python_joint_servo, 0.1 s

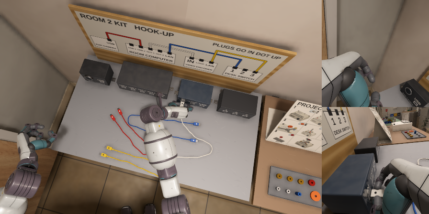R joints 30 8 -11 84 -40 -96 134, 727 -374 33, 56 -29 -78, -47 -88 -2, 4, tips 22 42 133, 29 77 135, 9 56 78. L joints 23 46 -24 137 5 -87 115, 600 237 280, 60 -40 -69, -55 -84 0, 14, tips 24 -34 134, 26 -82 136, 9 -55 93. Torso joints 556. Base. Camera 395 -221 1160, 28 -3 -96, -10 -100 0
right.servo_j([0.522, 0.145, -0.197, 1.465, -0.689, -1.682, 2.333])
right.gripper.move(0.004)
right.move_thumb(0.022, 0.042, 0.133)
right.move_index(0.029, 0.077, 0.135)
right.move_middle(0.009, 0.056, 0.078)
left.servo_j([0.404, 0.797, -0.422, 2.389, 0.086, -1.516, 2.011])
left.gripper.move(0.014)
left.move_thumb(0.024, -0.034, 0.134)
left.move_index(0.026, -0.082, 0.136)
left.move_middle(0.009, -0.055, 0.093)
torso.move(0.556)
base.move(0.000, 0.000, 0.000)

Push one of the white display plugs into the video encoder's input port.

right.servo_j([0.533, 0.145, -0.194, 1.448, -0.686, -1.676, 2.332])
right.gripper.move(0.000)
right.move_thumb(0.029, 0.066, 0.120)
right.move_index(0.030, 0.055, 0.123)
left.servo_j([0.406, 0.795, -0.424, 2.387, 0.085, -1.516, 2.010])
left.gripper.move(0.013)
left.move_thumb(0.024, -0.033, 0.133)
left.move_index(0.026, -0.082, 0.135)
